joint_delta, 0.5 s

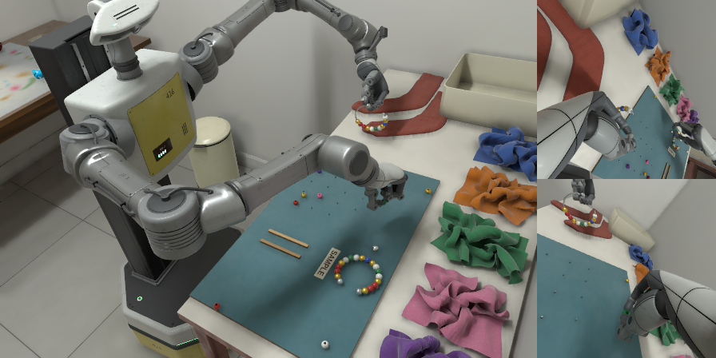R joints 87 42 -76 91 84 -48 13, 733 9 68, 7 3 -100, 54 84 6, 0, tips 18 40 122, 19 63 123, 7 47 70, -11 45 62. L joints 83 95 -83 110 143 -41 80, 603 308 139, 1 -98 -17, -58 -14 80, 1, tips 17 -39 134, 17 -63 135, 7 -49 68, -11 -47 60. Torso joints 513. Camera 888 -717 786, -41 64 -65, 89 45 -11

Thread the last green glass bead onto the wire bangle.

R506431498604204491758500t500507497i501494497m500501498r499501498 L501500500500499500501499t508485495i503517493m500500500r500500500
